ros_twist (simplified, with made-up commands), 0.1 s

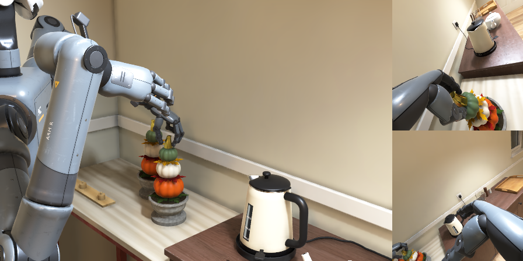R 361 -201 622, 12 84 -53, 97 -20 -10, 96, tips 17 -13 122, 29 106 123, 6 107 125, -18 107 121. L 459 437 302, -2 1 -100, -96 29 2, 30, tips 17 -23 123, 26 -70 125, 6 -70 124, -13 -42 58. Base. Camera 355 -1151 833, 12 95 -29, 99 -13 1

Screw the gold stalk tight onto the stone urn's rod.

right_twist: {linear: {x: 0.000, y: 0.000, z: 0.000}, angular: {x: 0.00, y: 0.00, z: 0.00}}
right_gripper: {position: 0.096}
right_thumb: {thumb_x: 0.000, thumb_y: 0.000, thumb_z: 0.000}
right_index: {index_x: 0.000, index_y: 0.000, index_z: 0.000}
right_middle: {middle_x: 0.000, middle_y: 0.000, middle_z: 0.000}
right_ring: {ring_x: 0.000, ring_y: 0.000, ring_z: 0.000}
left_twist: {linear: {x: 0.000, y: 0.000, z: 0.000}, angular: {x: 0.02, y: 0.01, z: 0.79}}
left_gripper: {position: 0.031}
left_thumb: {thumb_x: 0.000, thumb_y: 0.000, thumb_z: 0.000}
left_index: {index_x: 0.000, index_y: 0.000, index_z: 0.000}
left_middle: {middle_x: 0.000, middle_y: 0.000, middle_z: 0.000}
left_ring: {ring_x: 0.001, ring_y: 0.004, ring_z: 0.013}
cmd_vel: {linear: {x: 0.000, y: 0.000}, angular: {z: 0.00}}
